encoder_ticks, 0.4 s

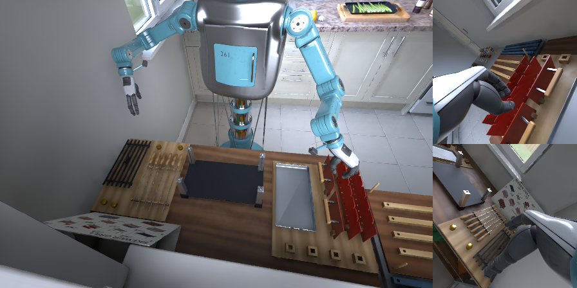R joints -14 63 20 118 73 -67 -9, 386 -403 291, 0 0 -100, 90 43 0, 96, tips 15 -12 123, 21 106 124, 4 106 125. L joints 17 39 -7 95 0 -97 78, 440 511 194, 1 6 -100, -23 -97 -6, 18, tips 15 -30 124, 21 -63 125, 4 -64 126. Torso joints 423. Base. Camera 996 273 921, -59 -28 -76, -34 94 -8
1894,2765,2279,3390,2880,1290,1944,96,15,-12,123,21,106,124,4,106,125,2238,2488,1967,3132,2043,941,2938,18,15,-30,124,21,-63,125,4,-64,126,423,0,0,2048

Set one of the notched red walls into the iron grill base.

1893,2766,2279,3391,2881,1289,1945,96,15,-12,123,21,106,124,4,106,125,2342,2456,1971,2903,1977,968,3018,18,15,-30,125,21,-63,125,4,-63,125,423,0,0,2048
